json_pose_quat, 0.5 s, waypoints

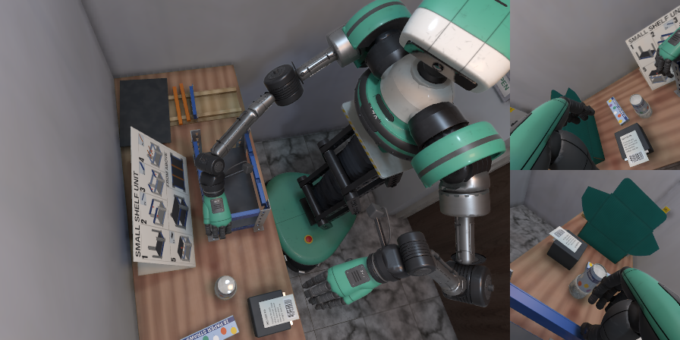R 563 89 212, 1 8 -100, 14 99 8, 27, tips 15 26 126, 21 68 125, 4 68 125, -12 68 121, -28 70 109. L 399 347 434, 0 0 -100, -100 0 0, 96, tips 15 12 123, 21 -106 124, 4 -106 125, -13 -107 122, -28 -104 102. Base. Camera 671 335 1228, -24 -34 -91, -93 36 10
{"right": {"position": [0.563, 0.089, 0.212], "rotation": [0.001, 0.069, 0.997, 0.038], "gripper": 0.027, "thumb": [0.015, 0.026, 0.126], "index": [0.021, 0.068, 0.125], "middle": [0.004, 0.068, 0.125], "ring": [-0.012, 0.068, 0.121], "little": [-0.028, 0.070, 0.109]}, "left": {"position": [0.399, 0.347, 0.434], "rotation": [0.001, 0.707, -0.707, 0.000], "gripper": 0.096, "thumb": [0.015, 0.012, 0.123], "index": [0.021, -0.106, 0.124], "middle": [0.004, -0.106, 0.125], "ring": [-0.013, -0.107, 0.122], "little": [-0.028, -0.104, 0.102]}, "base": [0.000, 0.000, 0.000]}

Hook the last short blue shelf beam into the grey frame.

{"right": {"position": [0.562, 0.088, 0.233], "rotation": [0.003, 0.071, 0.997, 0.041], "thumb": [0.015, 0.026, 0.124], "middle": [0.004, 0.067, 0.125], "ring": [-0.013, 0.067, 0.121]}, "left": {"position": [0.397, 0.347, 0.435], "rotation": [0.000, 0.707, -0.707, 0.000]}, "base": [-0.001, 0.000, 0.000]}
